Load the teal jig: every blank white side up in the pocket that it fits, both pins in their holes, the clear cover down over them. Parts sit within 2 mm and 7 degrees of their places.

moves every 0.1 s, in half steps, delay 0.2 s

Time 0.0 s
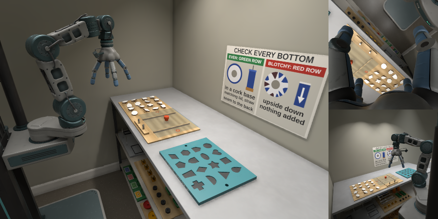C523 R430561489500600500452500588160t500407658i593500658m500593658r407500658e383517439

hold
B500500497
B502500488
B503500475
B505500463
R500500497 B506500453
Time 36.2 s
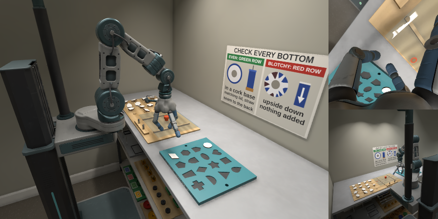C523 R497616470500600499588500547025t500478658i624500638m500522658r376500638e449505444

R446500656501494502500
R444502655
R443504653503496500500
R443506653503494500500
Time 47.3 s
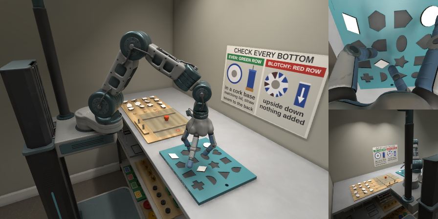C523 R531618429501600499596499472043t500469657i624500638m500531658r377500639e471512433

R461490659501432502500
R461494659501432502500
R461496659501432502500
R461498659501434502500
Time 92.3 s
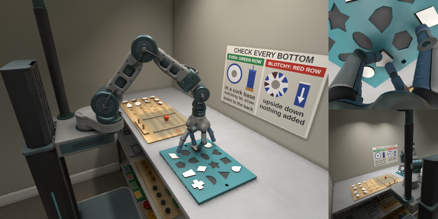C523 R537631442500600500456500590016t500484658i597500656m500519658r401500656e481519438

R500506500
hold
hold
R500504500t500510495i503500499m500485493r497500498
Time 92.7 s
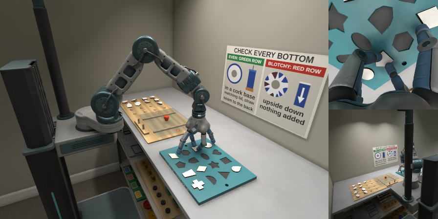C523 R536632441500600500456500590016t500484658i597500656m500519658r401500656e482520438

Rt500504497i512500493m500492496r489500493
Rt500497499i523500485m500500499r479500486
Rt500495500i519500487m500503500
R500502500t500495500i514500490m500504500r486500490
Rt500495501i507500495r492500493
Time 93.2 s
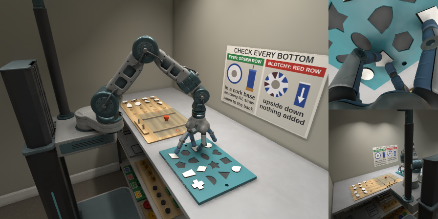C523 R536632442500600500456500590019t500481657i617500644m500519657r382500644e482520438

R500496500i504500497m500504501
R498484501t500500501i504500497m500504501
R496466514t500495500m500508501
R489446537m500506500
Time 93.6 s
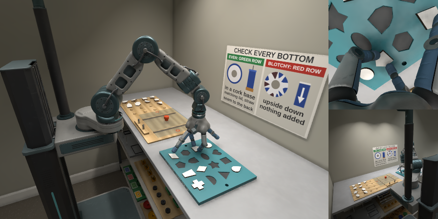C523 R536630442500600500456500590026t500477658i623500639m500523657r376500639e481519438

R478440574500498500500m500504500
R465450613m500501500
R458464639500496500500
R455476652500494500500
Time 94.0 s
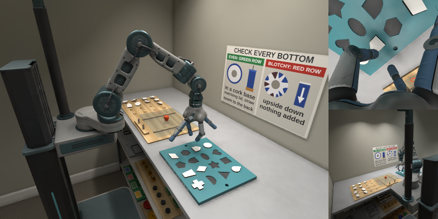C523 R531619460501600500455500589036t500473657i624500638m500528657r376500638e474513444

R453486656500494503500
R451492657500494503500
R451494657501494502500e495504571
R451496657500494500500e498508574
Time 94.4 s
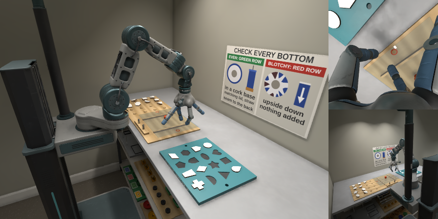C523 R520616493500600499451501587036t500472657i624500638m500528658r376500638e470511459

R451498657500494500500
R453500658501494502500
R453502658503494500500
R453502656503494500500
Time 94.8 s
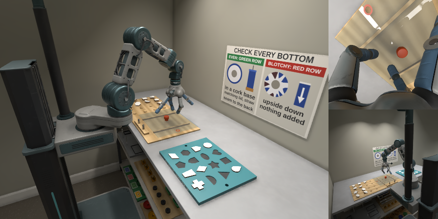C523 R511616522500600499448501586036t500472657i624500638m500528658r376500638e470513477

R453504656502494499500
R453506656500494500500
R452510654500492500500
R452512651
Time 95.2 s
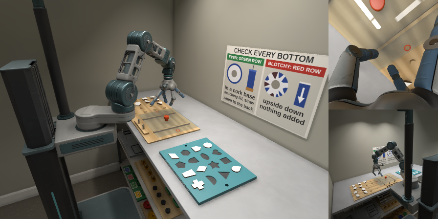C523 R500616559500600499444501583036t500472657i624500638m500528658r376500638e469518499

R458512636502494499500
R466512614
R475510581503496500500
R486508550
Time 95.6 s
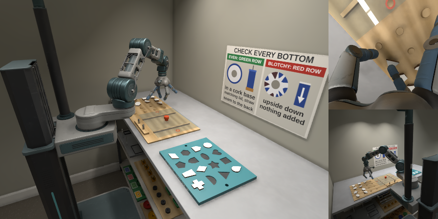C523 R492619583500600499441501581036t500472657i624500638m500528658r376500638e466528522

R495504522
hold
R500500500
hold
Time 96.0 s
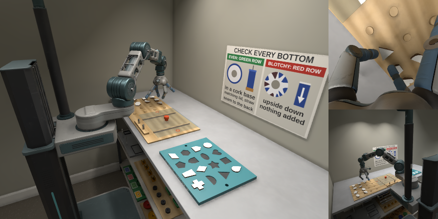C523 R490620590500600500441500580036t500472657i624500638m500528658r376500638e465531527

hold
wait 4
R500516497
R500532497
R499540496
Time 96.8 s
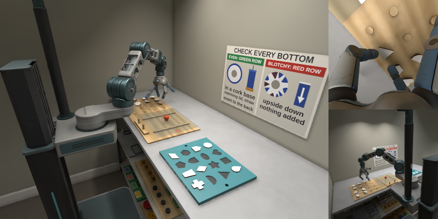C523 R490622590500600500441500580036t500472657i624500638m500528658r376500638e465531527

R499538498
R499530498
R500520500e504514502
R500510500
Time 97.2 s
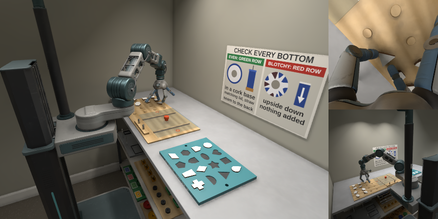C523 R489629590500600500441500580036t500472657i624500638m500528658r376500638e465534529

R500504497
hold
R500500500
hold
Rt500505500m500495500
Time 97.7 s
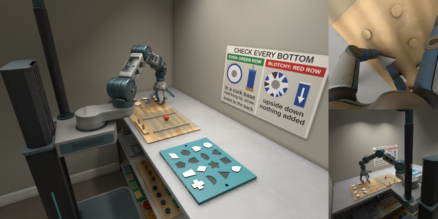C523 R489630589500600500441500580036t500472657i624500638m500528658r376500638e466535528

hold
Rt500505500m500495500
Rt500505500m500495500
Rt500505500m500495500
Rt500505500m500495500
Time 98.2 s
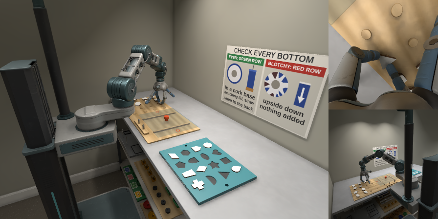C523 R489630589500600500441500580025t500478657i624500638m500522658r376500638e466535528

Rt500505500m500495500
Rt500503499m500496498
Rt500506496i497500503m500490494r502500502
Rt500510494i493500506m500484491r506500505
R500494500i493500506r507500506
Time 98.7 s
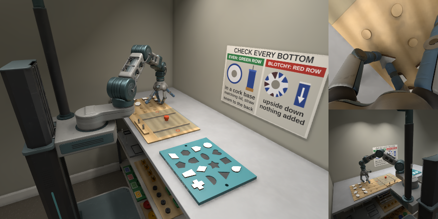C523 R489630589500600500441500580020t500481658i624500638m500520658r376500638e466535528

R500480500i493500506r507500506
R500468500i493500505r507500505
R500464500i493500505r507500505
R500470500i493500505r507500505
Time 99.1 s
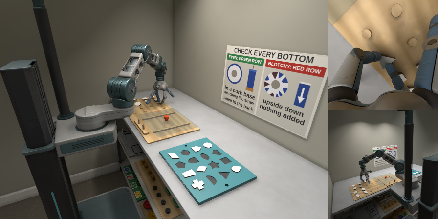C523 R489628589500600500441500580020t500481657i617500644m500520658r383500644e465533527

Ri493500505r507500505
R500496500i493500505r507500505
hold
Ri499500501r502500501
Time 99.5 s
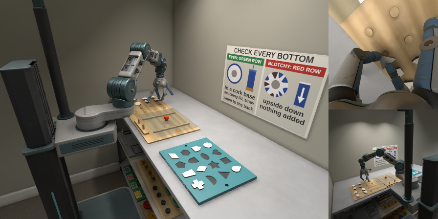C523 R489623589500600500441500580020t500481657i609500650m500520658r391500650e465532527

R500498500i503500498r498500498
R502490496
R504482489499502498500r501500501
R514474460499506498500r506500503
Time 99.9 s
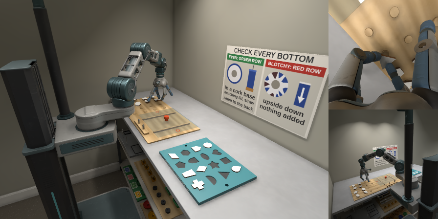C523 R490622589500600500441500580020t500481657i608500651m500520658r393500651e465532526

R525470429500508500500
R537474393501512502500r501500500
R546482368500514500500r502500501
R551490356500514500500r504500502
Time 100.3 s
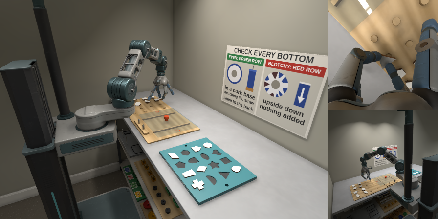C523 R493617579501600500444500583020t500481657i609500651m500520658r398500654e467524515

R552494351498514501500
R552498351498514501500
R552498351498516501500
R552498351498516501500
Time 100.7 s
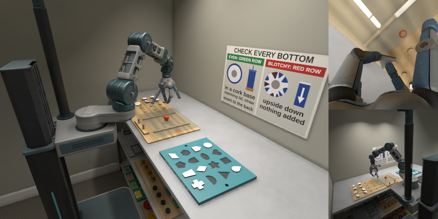C523 R506615545501600500454500589020t500481657i609500651m500520658r402500656e469516492

R552500351498516501500e508488404
R552500351498514501500
R554500349500514500500
R553500352499516498500
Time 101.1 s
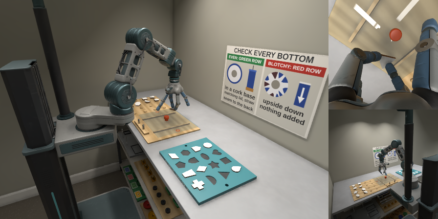C523 R517615513500600500465500594020t500481657i609500651m500520658r402500656e471512472

R553502352497516500500
R553504352498516501500
R552506351500516500500
R552506351499514498500
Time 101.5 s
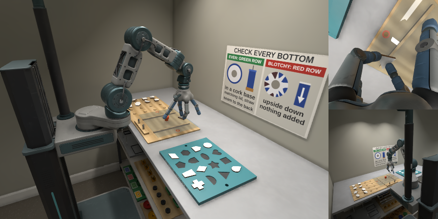C523 R527615486500600500474500597020t500481657i609500651m500520658r402500656e473512456

R552506351499514498500
R553508352500516500500
R553512352500516500500
R552514353499516498500
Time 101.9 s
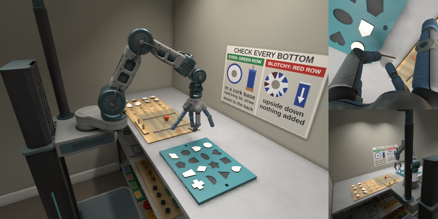C523 R538617454500600500485500599020t500481657i609500651m500520658r402500656e478515443

R552516353499516498500
R551520356499516498500e539552430
R549524363499514498500
R541526382499512498500
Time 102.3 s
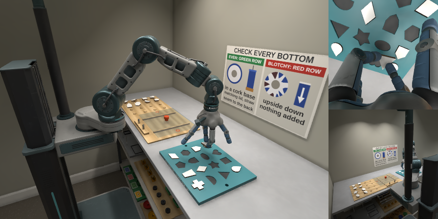C523 R551621419500600501498499600020t500481657i609500651m500520658r402500656e487524429

R533524410499510498500
R522520444499506498500
R515514470499504498500
R507506489
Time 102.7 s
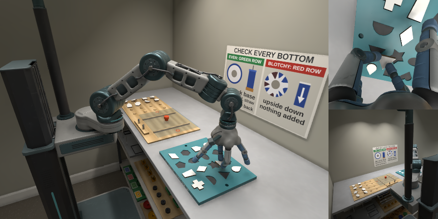C523 R557625400500600501504499600020t500481657i609500651m500520658r402500656e493535419

hold
R501500502499500498500
hold
hold
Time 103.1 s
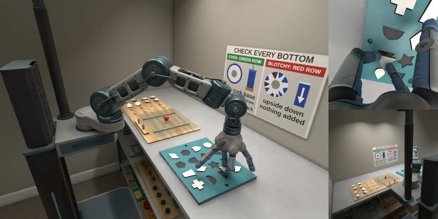C523 R559627398500600500505500600020t500481657i609500651m500520658r402500656e494536418

hold
R498512501500502500500
R497522500
R499524498498502501500
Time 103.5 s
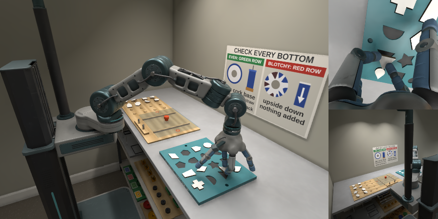C523 R559627398500600500506500600020t500481657i609500651m500520658r402500656e494536418

R500516500
R501510502
R500508500
R500508500
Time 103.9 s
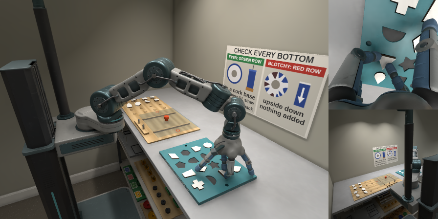C523 R558631397500600499507501600020t500481657i609500651m500520658r402500656e495538418

hold
R500504500
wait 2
Rt500509495i502500498m500485493r498500499
Rt500504497i506500496m500493496r488500493
Rt500498499i509500493m500501499r480500487
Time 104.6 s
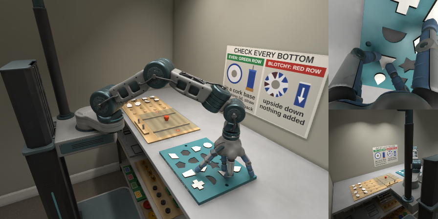C523 R558632397500600499507501600020t500481657i609500650m500520658r402500656e495538418

R500504500t500496500m500504500r483500489
R500502500500500500500t500495501i506500495m500505501r486500490
R500502500t500495501i506500495r491500493
R498496501i505500495m500505501r493500494
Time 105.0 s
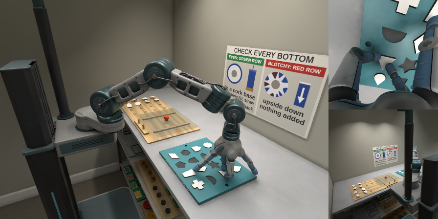C523 R559632398500600500507500600024t500478657i617500644m500521656r383500644e495538418

R498488501t500499500i505500495m500505501
R493470513t500498500m500506501
R479450535m500503500
R461444567503500500500m500501500
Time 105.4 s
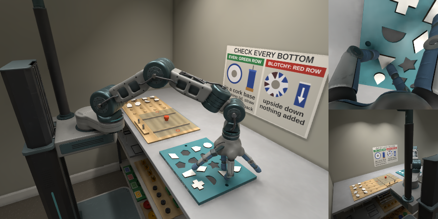C523 R558631398500600500507500600032t500475657i622500639m500526657r377500639e494536419

R441452599504500499500
R427464620506500501500
R420474631507500502500e431438545
R417482633508500501500
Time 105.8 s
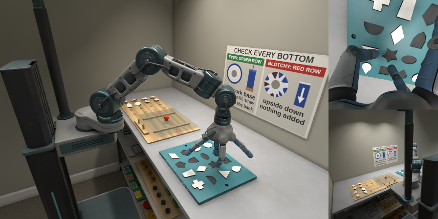C523 R547619417501600502507498600036t500473657i624500638m500528658r376500638e483521427

R417488633508500501500
R417492636510500502500
R416494639510500502500
R417494636511500501500
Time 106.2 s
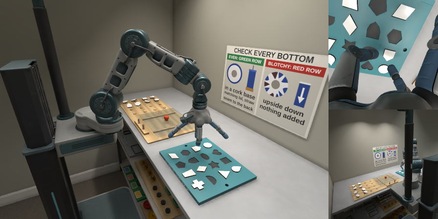C523 R532617441502600506507494600036t500473657i624500638m500528658r376500638e469511437

R418496637510500500500
R418498637508500501500
R418498637510498502500
R418500635510498502500
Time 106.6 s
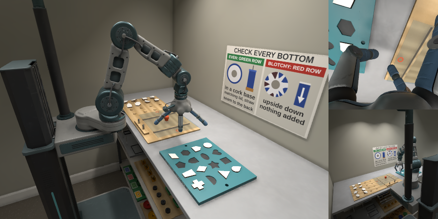C523 R514616470502599512507488599036t500473657i624500638m500528658r376500638e458506445

R418500635508500501500
R418502635510500500500e489498532
R418502635510500500500e499502537
R420502633510500500500e502502550
